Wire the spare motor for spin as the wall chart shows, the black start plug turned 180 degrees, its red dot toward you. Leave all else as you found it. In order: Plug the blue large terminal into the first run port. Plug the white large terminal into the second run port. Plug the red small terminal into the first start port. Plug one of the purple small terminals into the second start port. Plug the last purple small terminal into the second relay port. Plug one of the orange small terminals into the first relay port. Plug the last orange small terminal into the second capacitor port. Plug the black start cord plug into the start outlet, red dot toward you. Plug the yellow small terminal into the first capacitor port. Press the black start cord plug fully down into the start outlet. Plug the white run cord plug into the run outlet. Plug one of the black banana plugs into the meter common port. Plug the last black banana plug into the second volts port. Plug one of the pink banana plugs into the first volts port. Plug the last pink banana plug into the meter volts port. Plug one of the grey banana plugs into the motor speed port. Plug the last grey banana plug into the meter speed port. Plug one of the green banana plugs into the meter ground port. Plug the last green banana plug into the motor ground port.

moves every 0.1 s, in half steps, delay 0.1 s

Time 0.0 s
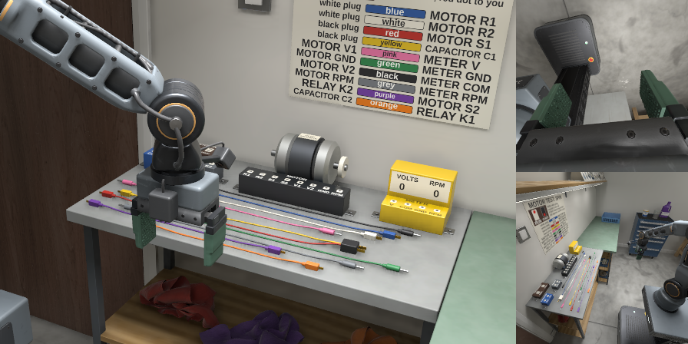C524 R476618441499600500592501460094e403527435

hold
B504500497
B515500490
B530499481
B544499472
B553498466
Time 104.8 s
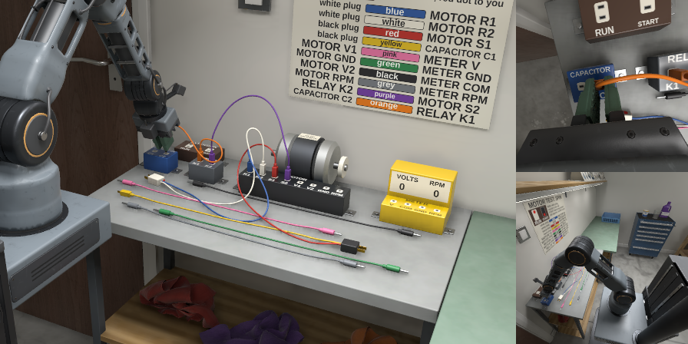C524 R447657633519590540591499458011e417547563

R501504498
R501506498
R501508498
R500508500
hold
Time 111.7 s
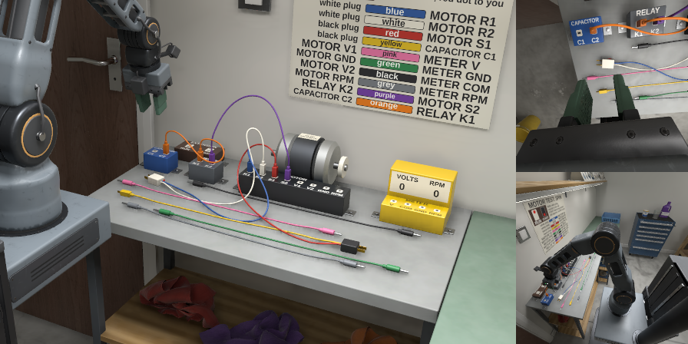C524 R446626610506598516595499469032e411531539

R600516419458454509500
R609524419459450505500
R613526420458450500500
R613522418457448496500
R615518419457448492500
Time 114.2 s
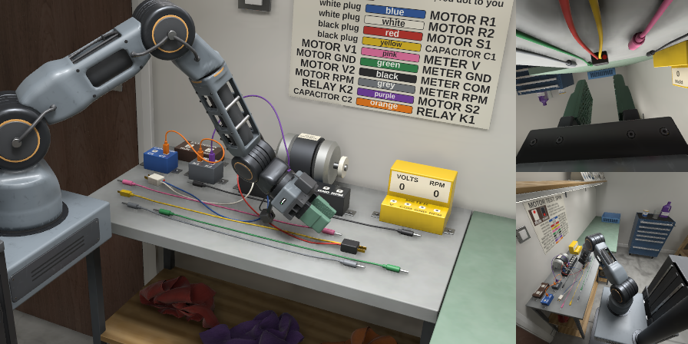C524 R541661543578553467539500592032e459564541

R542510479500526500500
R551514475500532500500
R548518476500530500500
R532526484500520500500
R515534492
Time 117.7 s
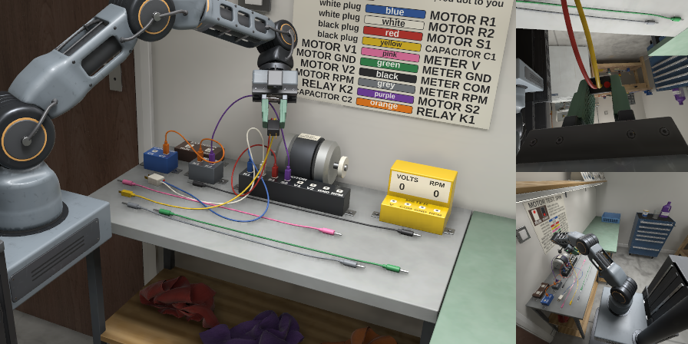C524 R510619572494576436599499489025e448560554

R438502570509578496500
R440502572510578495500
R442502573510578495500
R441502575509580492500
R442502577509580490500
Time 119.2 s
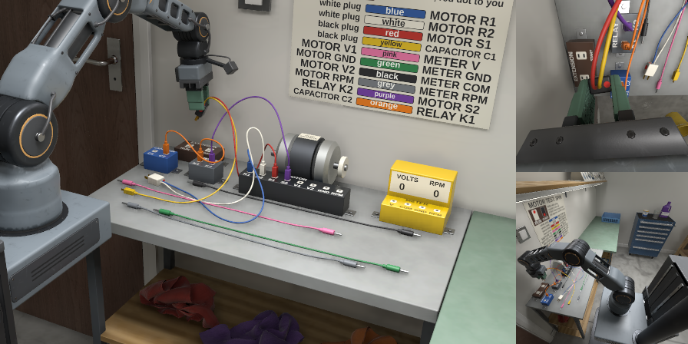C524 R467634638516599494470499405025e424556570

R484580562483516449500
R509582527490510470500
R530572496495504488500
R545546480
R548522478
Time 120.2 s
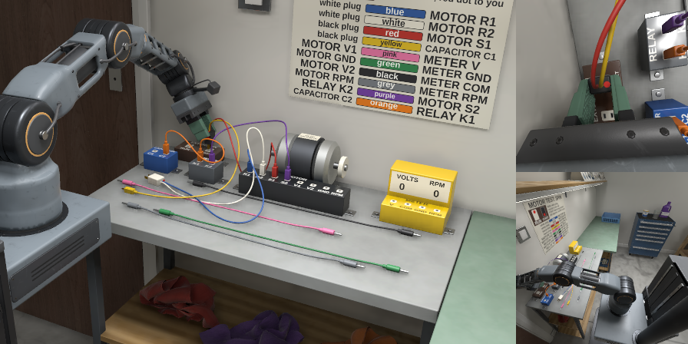C524 R472656647548585478458500409025e422582584

hold
R500504500
R499506502
R499508502
R500506500
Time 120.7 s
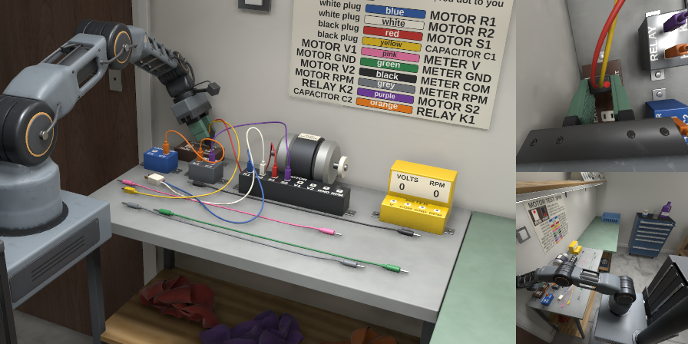C524 R472658648548585478458500409025e422583585

R500506500
R500508500
hold
hold
R500512500
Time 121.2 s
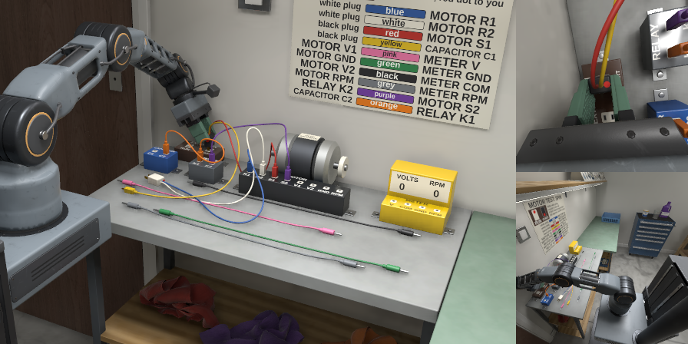C524 R472659648548585478459500409025e422584585

R500520500
R500528500501500502500
R500534500
R500534500503500505500
R500542500502500507500
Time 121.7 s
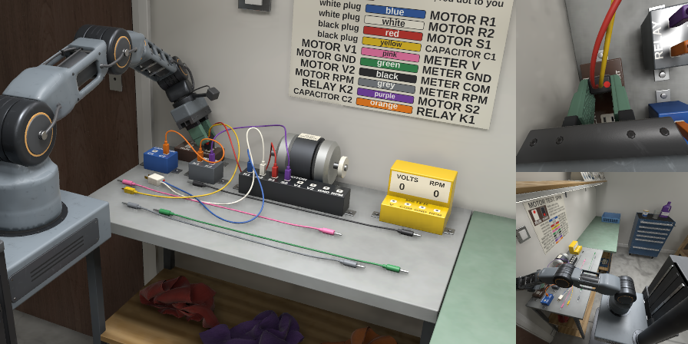C524 R472660648549584478458501409025e422585585

R500550500502500509500
R500552500502498509500
R498552499
R500548500
R500534500500500506500
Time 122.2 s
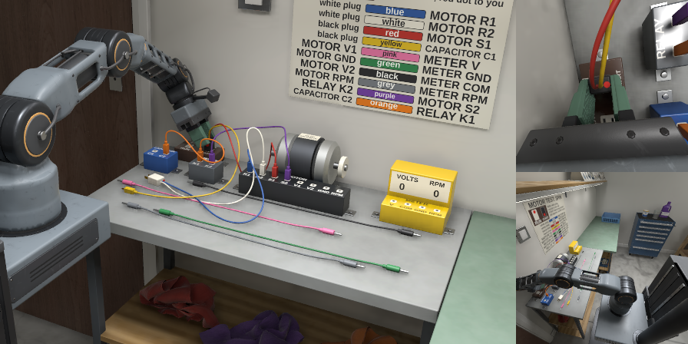C524 R472662648548585479459501409025e422587586

R501518498499500504500
R501508498499500502500
R501500498
R500498500
hold
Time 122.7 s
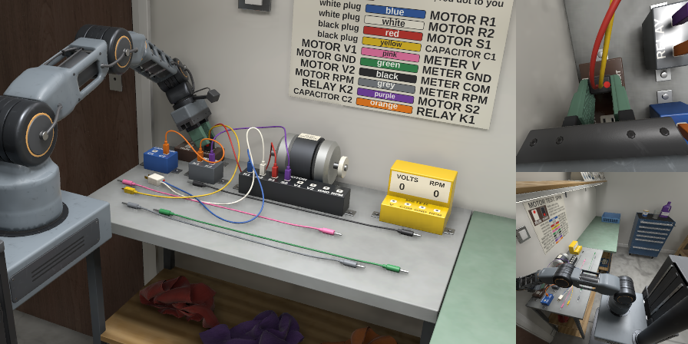C524 R472662648548585479459501409025e422585585

hold
R500498500500500500510
R500498500500500500508
hold
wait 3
R491484504499500502485
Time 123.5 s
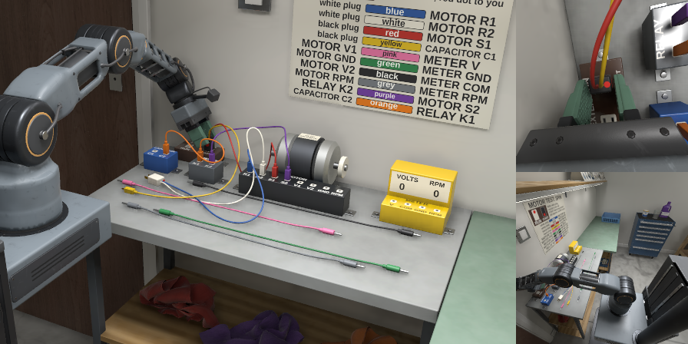C524 R472661648548585479459501409033e422585585

R472456511
R456420516501500504500
R438372520506500508500
R427346508513500518500
R443388480515500535500
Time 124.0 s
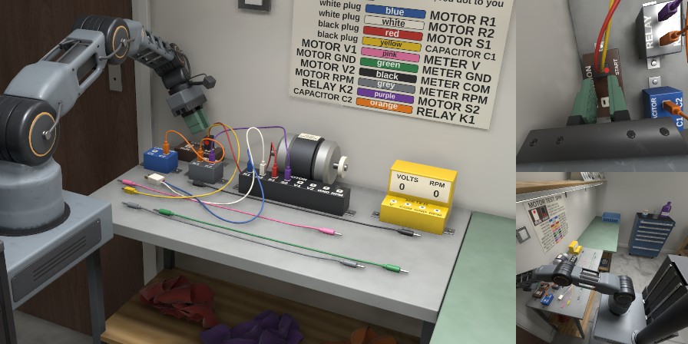C524 R465647650545587480458500409018e419577584

R476438476512502531500
R492476483
R501502496
hold
hold
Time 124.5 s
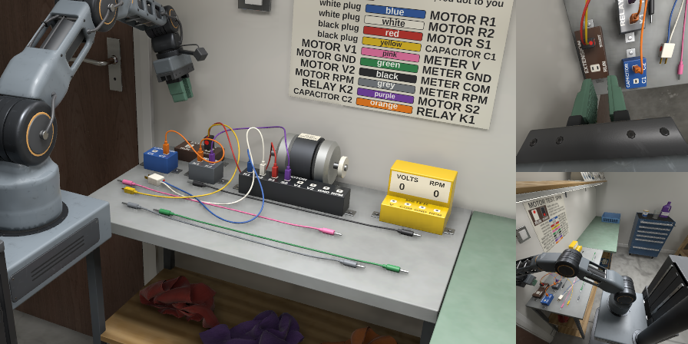C524 R457632647528595487458500409018e418561576

hold
R499502496501500502500
R493508473508502517500
R487516444515504534500
R481520415524506548500
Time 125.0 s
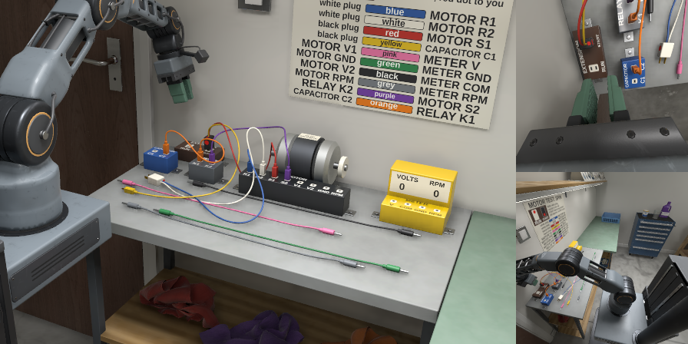C524 R457633645524597489457500410018e418559574

R476518397531508559500
R474512386534510564500
R477508385533510566500
R477510385536508564500
R478518388536508562500
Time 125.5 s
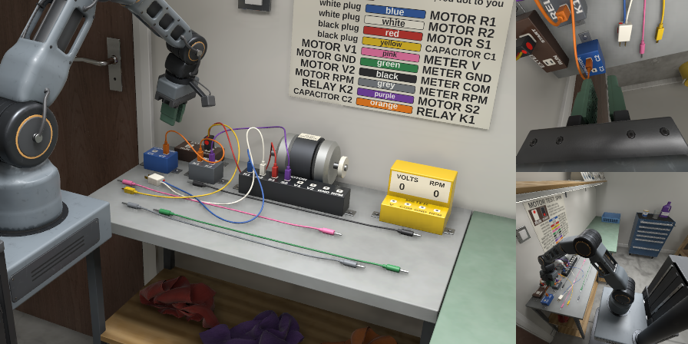C524 R450637615467592519450500414018e426540549

R482536397533508557500
R484558410531506551500
R479578427527504543500
R475586449522504533500
R473574478511502518500
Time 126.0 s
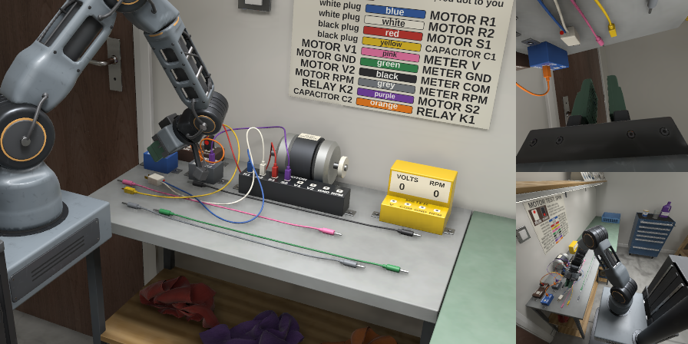C524 R445649592435561544444500417018e441547545

R475554499504500507500
R484528506
R495510503
hold
hold
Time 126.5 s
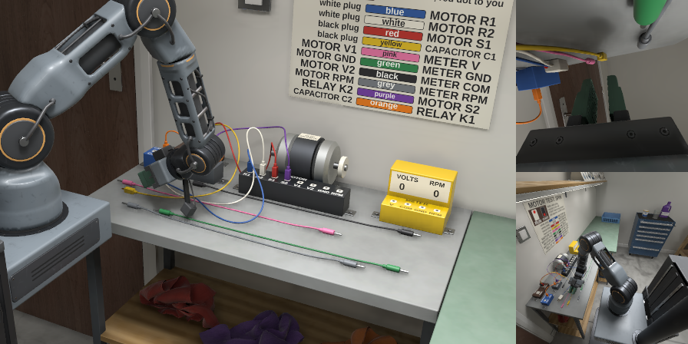C524 R441661590430553548443500418018e449556549

R480508513500492500500
R459516526500484500500
R449520533499480498500
R454522528499480498500
R470526518500488500500
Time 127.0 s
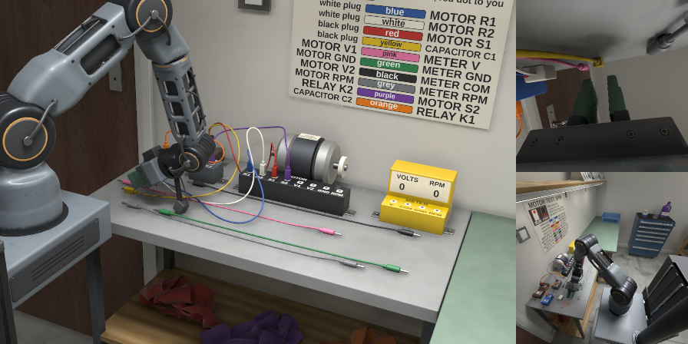C524 R432664595425554539453500412018e446558555

R485528508
R497524503500500500500
R500518500
R500510500
hold
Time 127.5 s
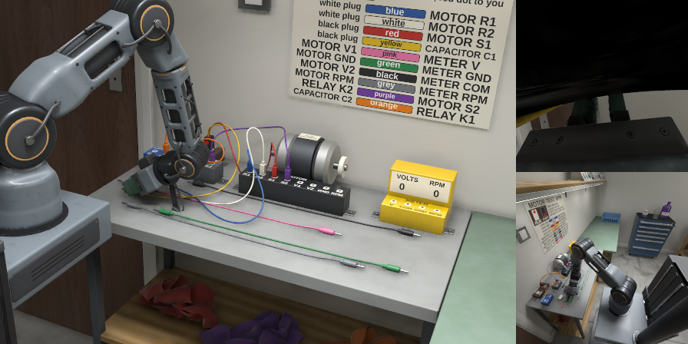C524 R429670597424553537457500410018e446564560

R500504500500500500482
hold
hold
hold
hold
hold
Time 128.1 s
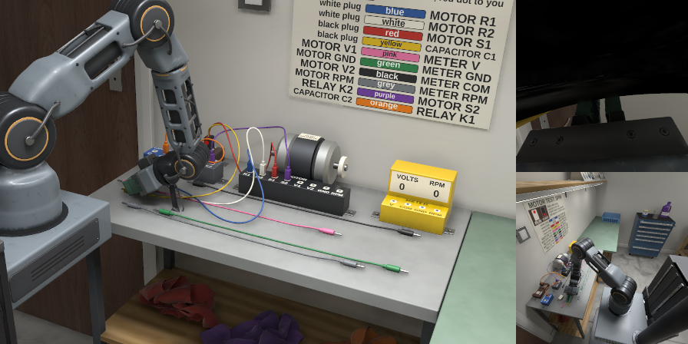C524 R429670597423553537457500410011e446564560

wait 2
R506474500499498498500
R513440499498494493500
R510408507493480481500
R505396520489466468500
R497402530487454457500
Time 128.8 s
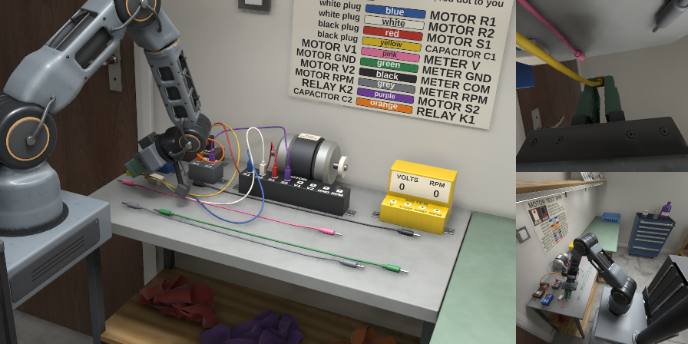C524 R431653599428565523470500405011e436549555

R494416534489448451500
R496440534494446448500
R496462534501446446500
R499484533507446446500
R499494531511446447500
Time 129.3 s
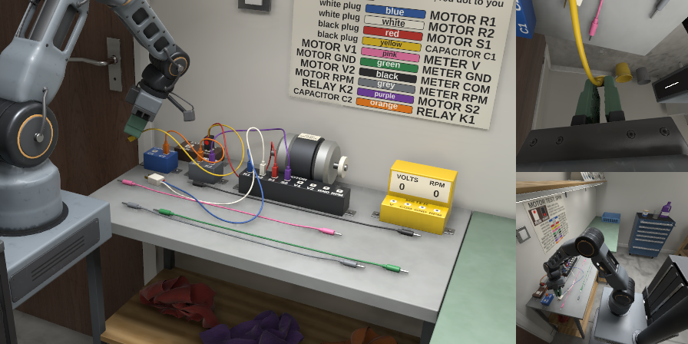C524 R430639607459591494514500401011e420540553

R501500532517446449500
R504502530521446450500
R506500531526446453500
R507496533531446457500
R509488534536446461500
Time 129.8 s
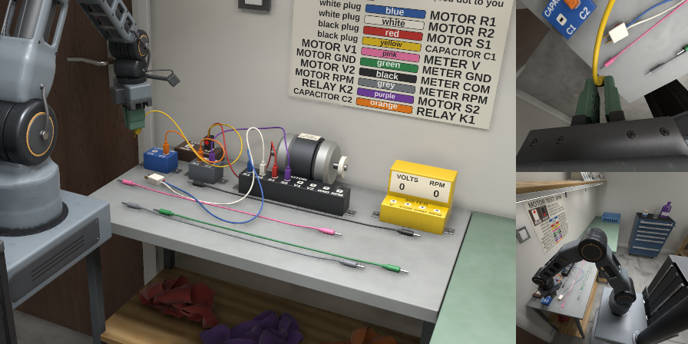C524 R431639615506600504561500421011e409536551

R510480536540446464500
R515476548540448468500
R520478560539454474500
R524490561525472484500
R524500555512488495500
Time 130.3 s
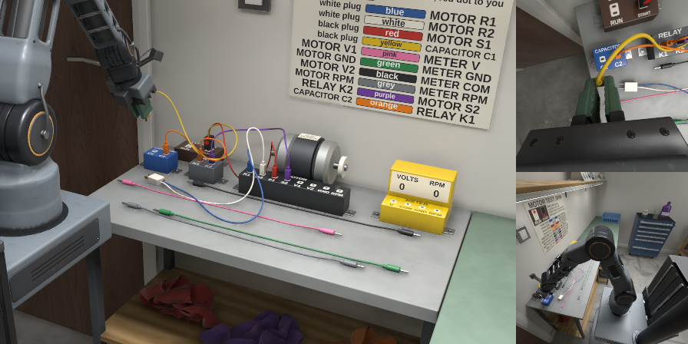C524 R435634628523587545590499456011e406533546

R517504534504496499500
hold
hold
hold
hold
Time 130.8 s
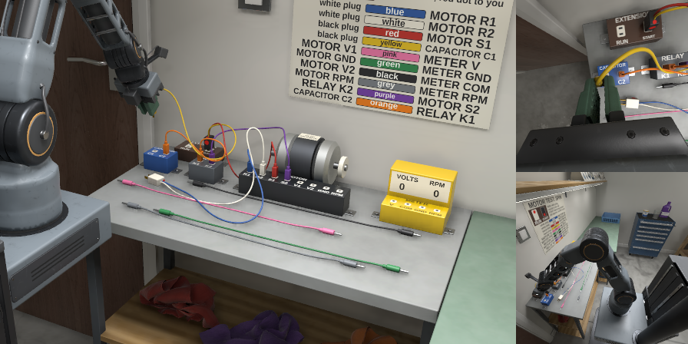C524 R438635634522585548591500459011e408535550

R500508500e500510500
R500524500e500524500
R500540500e499538502
R500550500e501544504
R500552500e500546506
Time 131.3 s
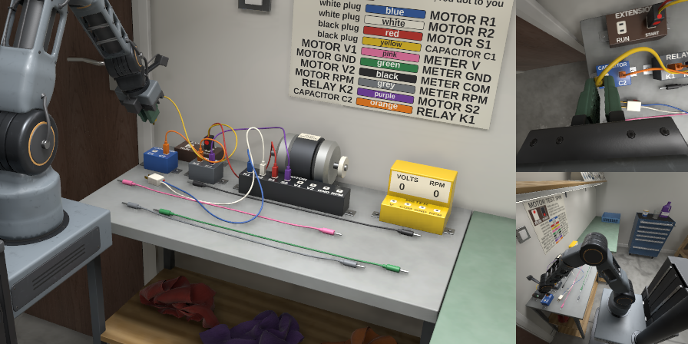C524 R438641634522585548591500459011e409540551

R500546500e501544502
R500540500e500542500
R500540500e500540500
R500538500e499538498
R500528500e496536491
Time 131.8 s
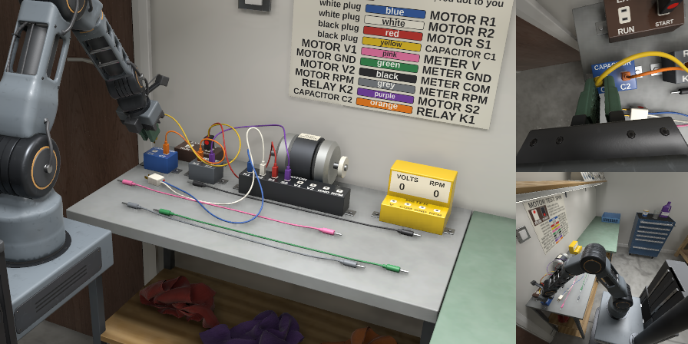C524 R438653634522585548591500459011e409552551

hold
hold
hold
hold
hold
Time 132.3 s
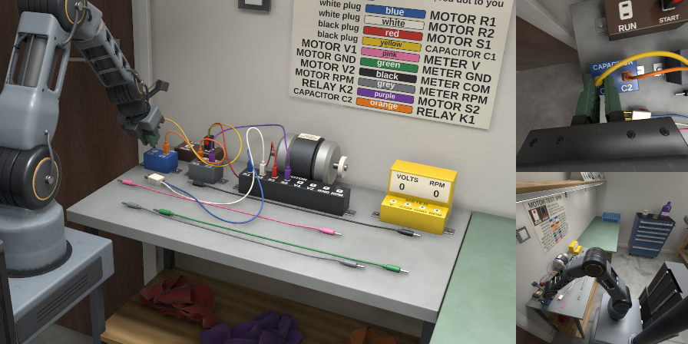C524 R438656634522585548591500459011e408556550

R501504498
R501506498
hold
hold
hold
R500506500
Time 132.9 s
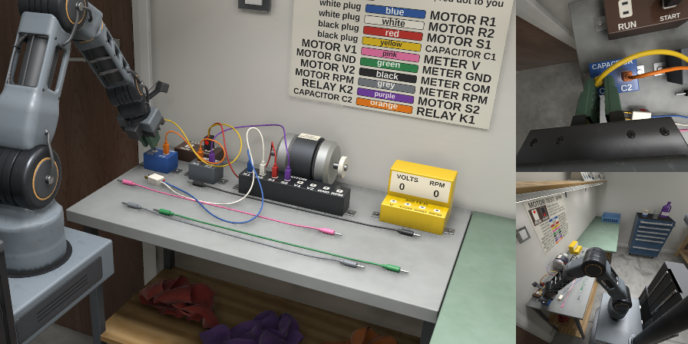C524 R438656634522585548591500459011e409556551

R500512500
R500512500
R500508500
hold
R500506500
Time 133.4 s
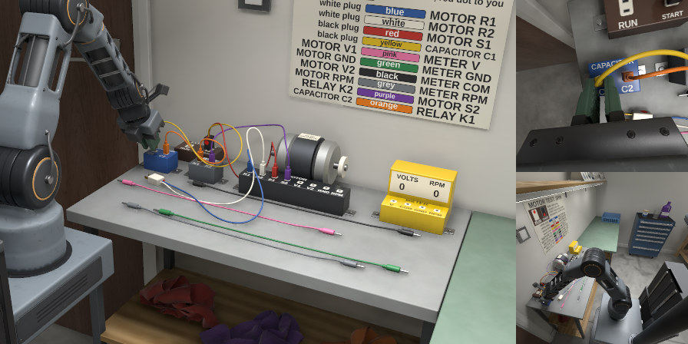C524 R438658634522585548591500459011e409557552

hold
hold
R500514500
R500522500
R500528500
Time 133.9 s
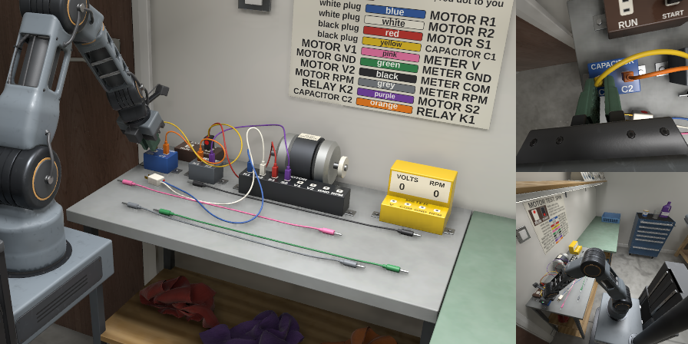C524 R438659634522584549591500459011e409557552

R500532500
R500536500
R499536498
R499538498
R499536498
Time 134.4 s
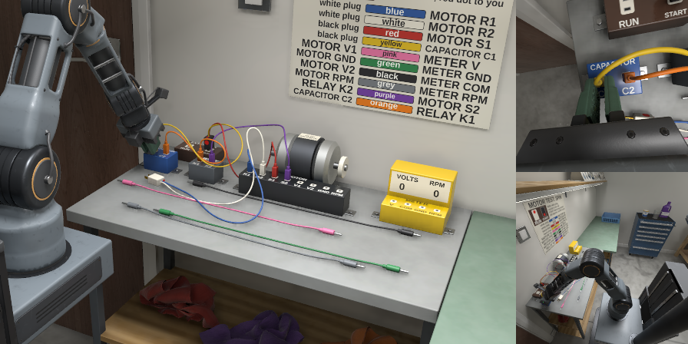C524 R438660634523583551591500459011e409558553

R499524498
R499512498
R499504498
R499498498
R499496498
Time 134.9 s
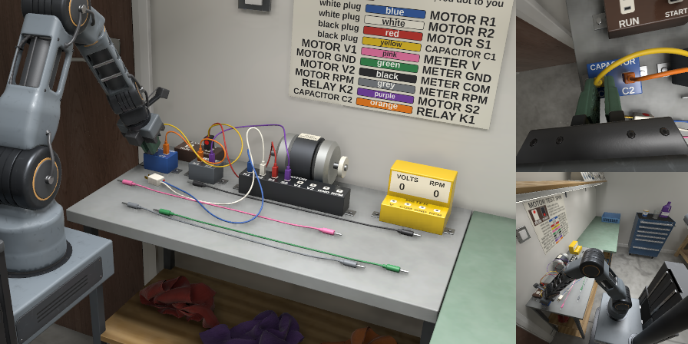C524 R438660634522584549591500459011e409558553

hold
hold
R499496498500502500510
R499496498500500500508
hold
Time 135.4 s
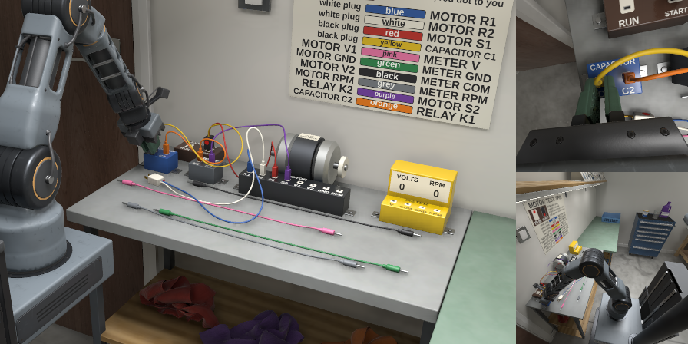C524 R438660634522585548591500458011e409558553

hold
R499496498
R494476486498502501500
R486446469
R480418455495500503500
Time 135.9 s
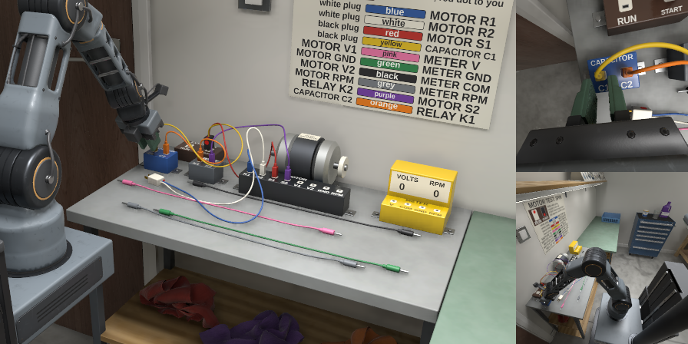C524 R437656632522585547591500458019e408556550

R479400450488500505514
R480390455483504508500
R485392465480512511500
R504426495483534510500
R522464525490556505500
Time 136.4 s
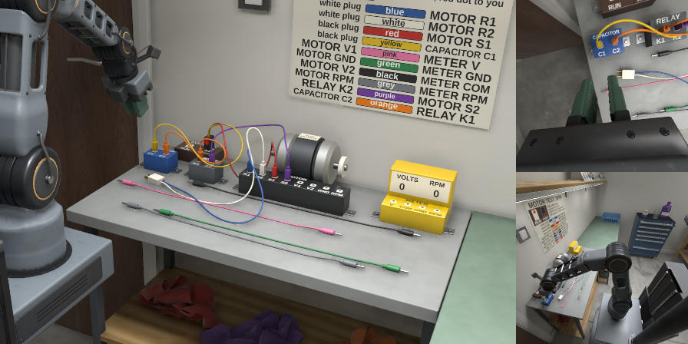C524 R433629621519591536588501452019e402548530

R535494545495570503500
R541504551499576502500
R545506555500576500500
R545504555500576500500
R545504555500576500500
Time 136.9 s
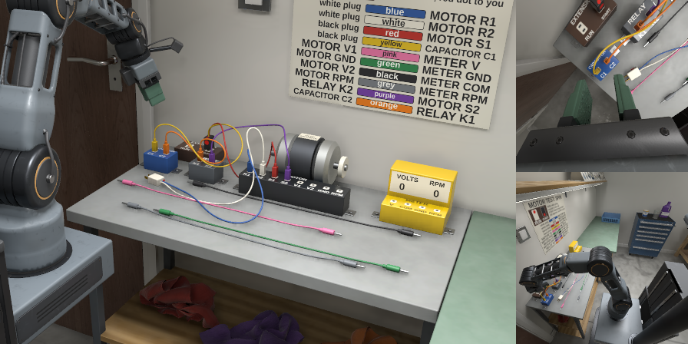C524 R444628635535593512533500406033e406556550

R547508555500576500500
R548516556501574498500
R551526554501572496500
R554552545499560489500
R555576534497544482500
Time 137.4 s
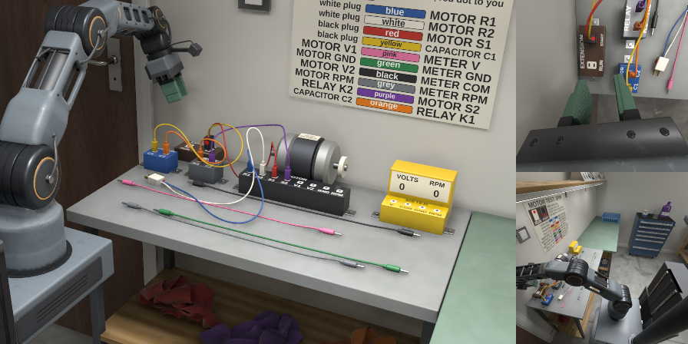C524 R455632647537592489473499404033e413573570

R547580518495524482500
R538570505494508484500
R530556496495500488500
R524546495498498491500
R523540492
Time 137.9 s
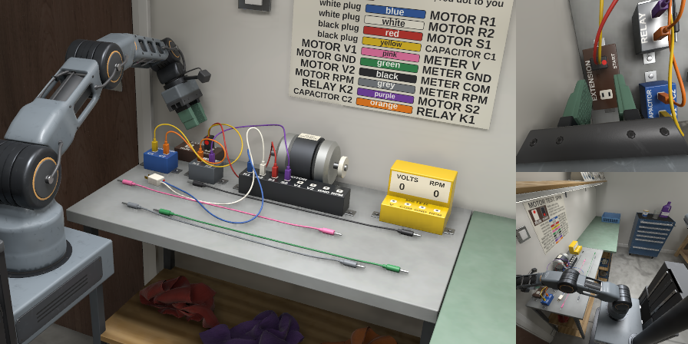C524 R466651650547586478458499409033e418592582

R524538490
R524536490
R519532491
R512518493
hold
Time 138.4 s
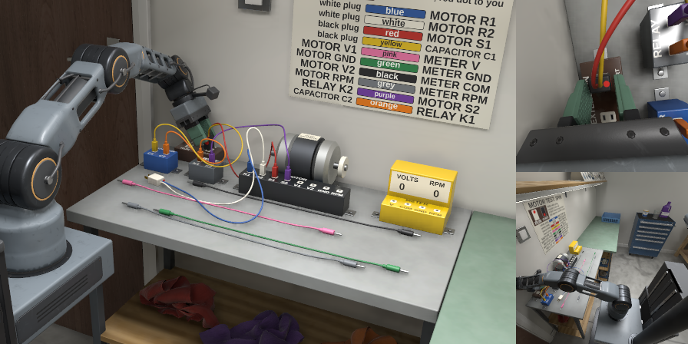C524 R472661648548585478458500409033e421595582

hold
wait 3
R500500500500500500467
hold
hold
hold
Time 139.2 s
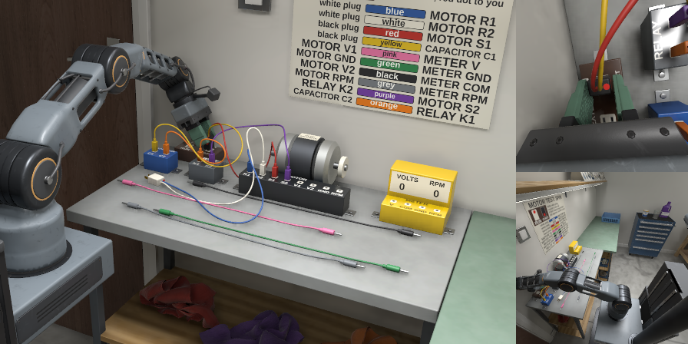C524 R472661648548585478459500409026e421595582

hold
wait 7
R500510500
R500520500499500502500
R500528500
R500538500501500504500
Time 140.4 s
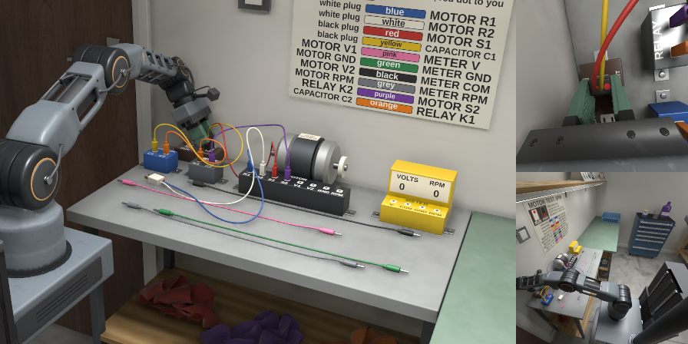C524 R472661648548585478458500409025e421595582

R500548500502500507500
R500556500502500509500
R500556500
R500550500
R500532500499500504500
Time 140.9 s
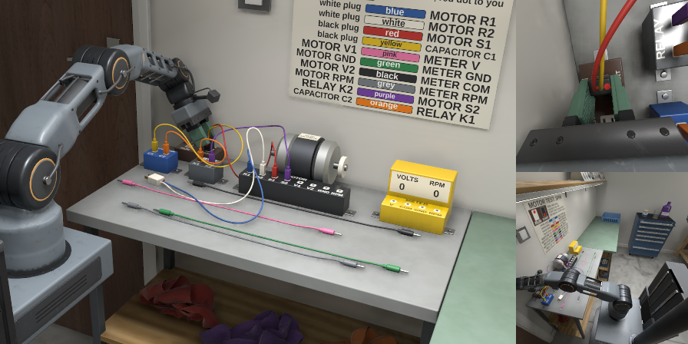C524 R472662648548585479458501409025e421596582

R500516500498500501500
R500506500
R500498500498500499500
R501496498
hold
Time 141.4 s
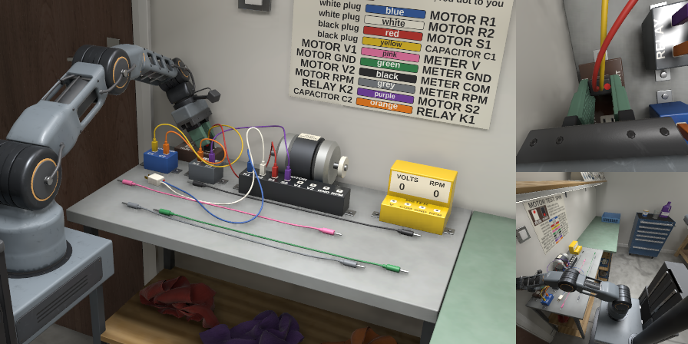C524 R472662648547585479458500409025e421595582

hold
R500496500499500498510
R500496500499500498508
hold
hold
R496496501498500499500
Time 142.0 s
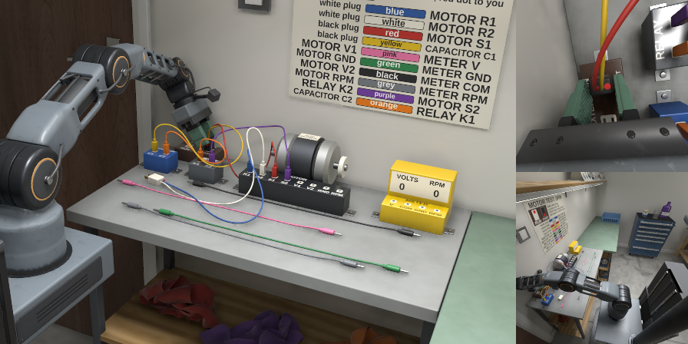C524 R472661648548585478458500409033e421595582

R481472507
R467444513501500502500
R456414514504500507500
R453396511506500514500
R454390495511502526500
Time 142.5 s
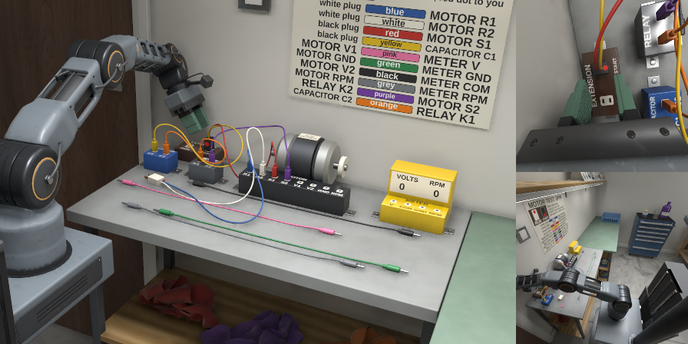C524 R465647650545587480458500409033e417589580

R462406474517504540500
R477454443526506555500
R488502419533510566500
R496522407536512571500
R499520404536512569500
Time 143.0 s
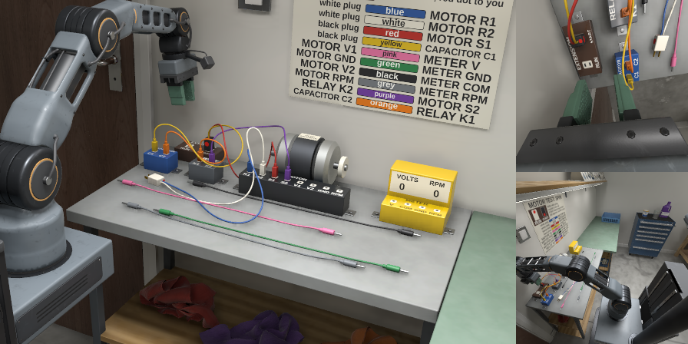C524 R457633638501600500454500411033e421566560

R501518402539512567500
R504522401541512568500
R505540402539512565500
R504564407537512561500
R497584424533510551500
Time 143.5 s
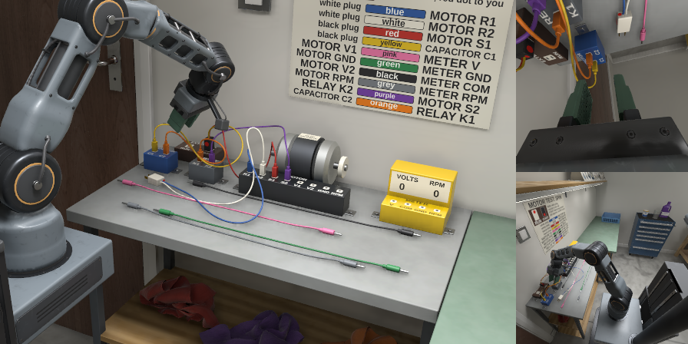C524 R457639614450580533445500416033e429560545

R491594445528508539500
R482582476516504523500
R477560500505502510500
R483532508501500502500
hold
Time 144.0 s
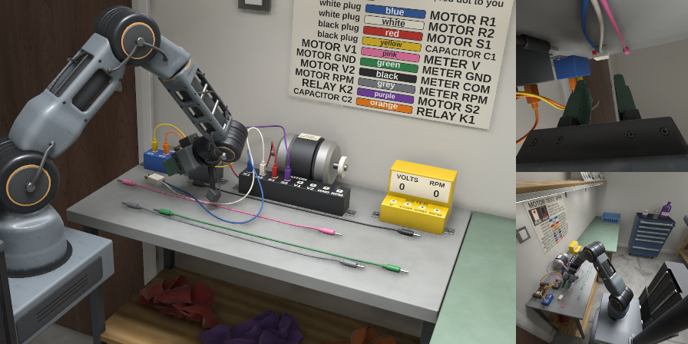C524 R454660603432553551440500420033e442569546

hold
hold
R479506515
R458512531
R450516536
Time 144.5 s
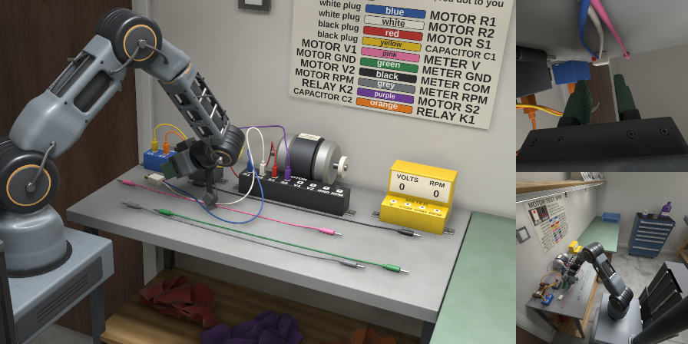C524 R452661605432553551440500420033e442570547

R460518530
R476526520
R489532509
R498530501
R500520500
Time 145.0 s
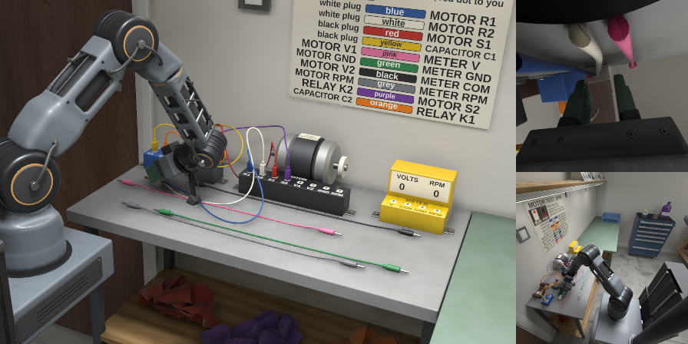C524 R443668612432553550440500420033e440572553

R500510500
R500504500
R500504500500500500467
hold
hold
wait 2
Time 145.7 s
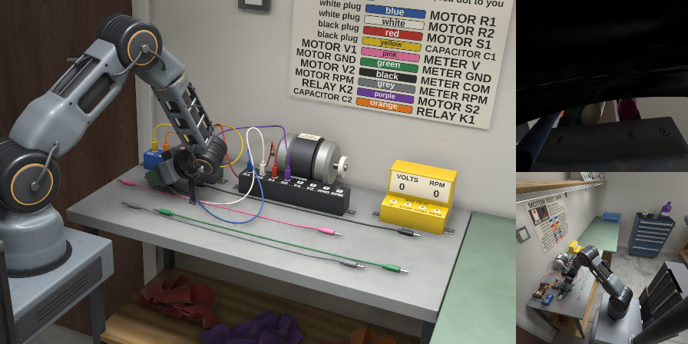C524 R443670612432553551440500420033e441574554

hold
hold
hold
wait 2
R507470498499500498500
R511432497497500495500
